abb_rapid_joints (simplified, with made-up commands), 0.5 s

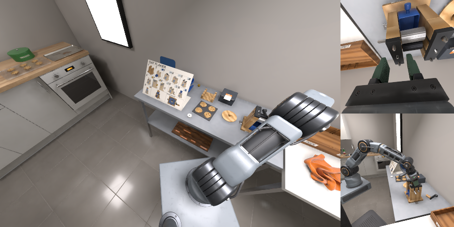R joints 65 42 75 12 46 -33, 343 -540 196, 26 -21 -94, 62 78 0, 43. Torso joints 577. Base. Head -7 52. Camera 14 158 738, 61 -7 -79, -12 -99 0
MoveAbsJ [64.9,41.8,74.9,11.8,46.1,-33.3], v10, fine, tool0;
g_MoveTo 42.8;
Set_torso [577.4];
Set_base [0.0,0.0,0.0];
Set_head [-6.9,52.0];

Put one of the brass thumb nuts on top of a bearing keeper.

MoveAbsJ [64.9,40.6,73.5,11.2,48.6,-32.2], v20, fine, tool0;
Set_base [-0.2,0.0,0.0];
